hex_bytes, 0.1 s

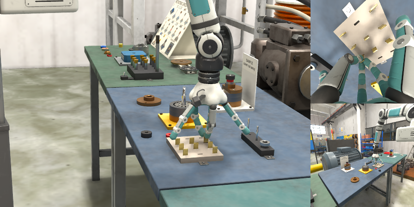R 154 497 1377, 0 100 0, -22 0 97, 3, tips 0 -9 146, 105 -34 135, 7 7 147, -7 7 147, -107 -35 135. Base. Camera 542, 1 29 96, 100 -2 0

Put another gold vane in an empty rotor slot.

7FC8097AD800800800FFF800800800800800800800800800800800800800800800800800800
